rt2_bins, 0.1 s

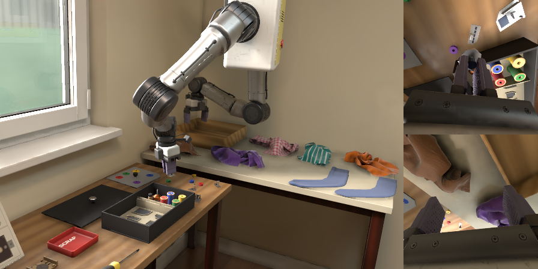R 291 -312 198, 1 1 -100, -62 -78 -1, 94. L 259 177 111, -9 -10 -99, -73 68 0, 13. Base. Camera -171 1535 638, 22 -94 -26, -97 -24 6

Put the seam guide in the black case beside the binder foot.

0 128 128 128 128 128 128 0 127 146 128 128 129 119 255 128 128 128
